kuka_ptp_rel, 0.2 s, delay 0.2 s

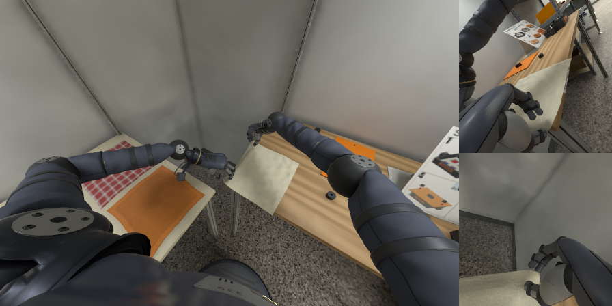R joints 77 -7 -96 33 90 -40 -6, 691 105 25, 0 0 -100, 70 71 0, 21, tips 15 29 124, 23 65 125, 6 65 125, -10 41 64, -21 39 59. L joints 37 64 -62 110 110 -33 -57, 447 162 25, 11 -32 -94, -30 89 -34, 21, tips 15 -29 124, 24 -65 125, 6 -65 125, -10 -40 65, -22 -40 58. Torso joints 715. Base. Head 20 49. Camera 124 27 573, 62 23 -75, 34 -94 0

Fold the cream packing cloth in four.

R: PTP_REL {A1 2.73, A2 1.75, A3 0.02, A4 4.37, A5 -1.16, A6 -2.30, A7 4.29}
R: GRIP(33.6)
R: SET_ring({ring_x 0.0, ring_y -1.0, ring_z 0.9})
L: PTP_REL {A1 1.33, A2 1.46, A3 1.46, A4 0.58, A5 1.40, A6 -2.12, A7 0.73}
L: GRIP(34.3)
